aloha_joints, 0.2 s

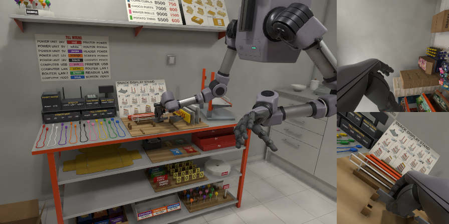R joints 5 11 67 -37 -63 90, 448 -482 54, 6 -14 -99, 25 -96 15, 13, tips 15 33 125, 22 61 126, 5 61 126, -11 40 66, -27 38 59. L joints -48 11 128 -70 -54 31, 235 435 275, 5 86 -51, -98 -6 -21, 96, tips 15 12 123, 26 -105 124, 5 -106 125, -16 -106 122, -40 -102 103. Torso joints 637. Base. Camera 581 990 555, -13 -95 -29, -99 13 2
[-0.835, 0.193, 2.233, -1.216, -0.951, 0.542, 1.00, 0.015, 0.012, 0.123, 0.026, -0.105, 0.124, 0.005, -0.106, 0.125, -0.016, -0.106, 0.122, -0.040, -0.102, 0.103, 0.090, 0.192, 1.174, -0.644, -1.107, 1.571, 0.14, 0.015, 0.033, 0.125, 0.022, 0.061, 0.126, 0.005, 0.061, 0.126, -0.011, 0.040, 0.066, -0.027, 0.038, 0.059, 0.637, 0.000, 0.000, 0.000]

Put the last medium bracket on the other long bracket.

[-0.835, 0.193, 2.232, -1.217, -0.950, 0.544, 1.00, 0.015, 0.012, 0.123, 0.026, -0.105, 0.124, 0.005, -0.106, 0.125, -0.016, -0.106, 0.122, -0.040, -0.102, 0.103, 0.092, 0.193, 1.170, -0.642, -1.106, 1.570, 0.04, 0.015, 0.039, 0.125, 0.021, 0.055, 0.126, 0.005, 0.055, 0.126, -0.011, 0.040, 0.067, -0.027, 0.038, 0.060, 0.637, 0.000, 0.000, 0.000]
